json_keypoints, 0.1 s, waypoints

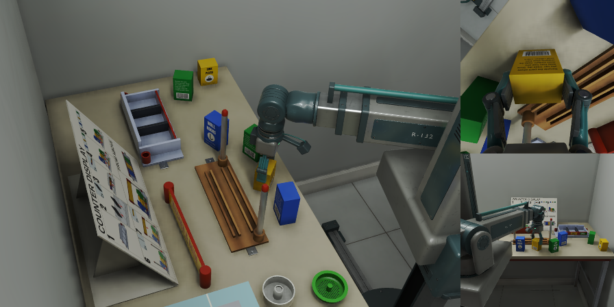R 239 483 915, 0 0 -100, -88 48 0, 57. Base. Camera -703 764 1963, 69 -13 -71, -15 -99 4
{"arm": {"points": [239.5, 483.2, 1034.8, 273.1, 464.2, 914.8, 205.4, 501.3, 914.8]}, "base": [0.0, 0.0, 0.000]}

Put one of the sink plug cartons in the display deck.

{"arm": {"points": [238.9, 486.8, 1047.4, 272.3, 468.9, 927.4, 206.1, 504.9, 927.3]}, "base": [0.5, -0.1, 0.000]}
